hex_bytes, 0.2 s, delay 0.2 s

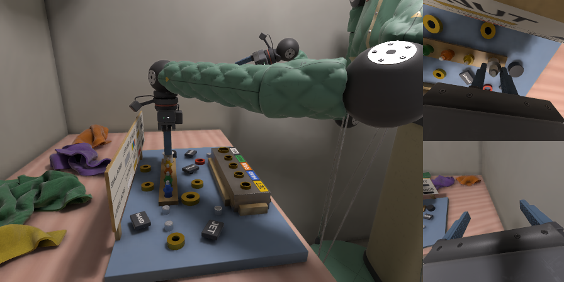R 115 23 1061, -91 37 18, 5 -34 94, 110. L -127 245 675, 0 100 0, -17 0 99, 30. Camera 322, 0 31 95, 100 -1 0

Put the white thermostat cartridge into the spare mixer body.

8008008008008008000008027FD7C6800800800E3C
